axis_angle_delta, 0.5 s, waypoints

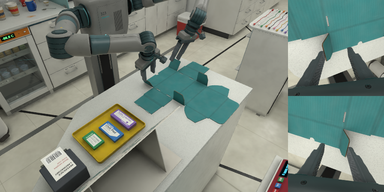R 558 -88 77, -27 27 -92, 7 -95 -30, 56. L 542 138 77, -23 -31 -92, 7 -95 30, 57. Base. Camera 1212 -675 718, -57 48 -67, 66 75 -2

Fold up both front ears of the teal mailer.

right position: -0.5 5.1 -1.8; rotation: 0.85 -0.48 -0.23 14.9; gripper: 3.5
left position: 0.3 -5.0 -1.8; rotation: -0.74 -0.62 0.24 14.9; gripper: 3.5
base: 0.0 0.0 0.0
